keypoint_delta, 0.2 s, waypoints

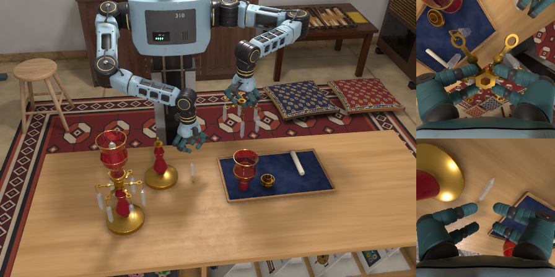R -58 1012 1197, 6 99 -8, 81 0 59, 21, tips 19 -19 109, 19 18 109, -19 19 109, -19 -19 109. L 130 856 1276, -4 100 3, -86 -5 50, 21, tips 19 18 109, 19 -19 109, -19 -18 109, -19 18 109. Base. Camera 1118, 0 62 78, 100 -1 0

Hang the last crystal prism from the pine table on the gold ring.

R508554485473502533496502500t500500500i500501500m500500499r500500500 L506500491510500488488499507t500490493i501512493m501512491r501488492 B500500500
